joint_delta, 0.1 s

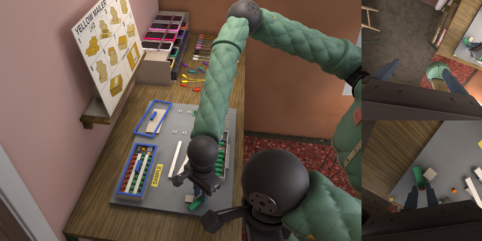R joints 116 1 -117 90 -61 66 31, 712 232 48, 0 0 -100, 71 -70 0, 21. L joints 146 72 -121 104 111 -108 31, 630 536 325, 0 0 -100, 0 -100 0, 110. Torso joints 491. Camera 741 786 865, 4 -74 -67, -100 -4 -2

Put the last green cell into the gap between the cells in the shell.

R495499496501495495502500
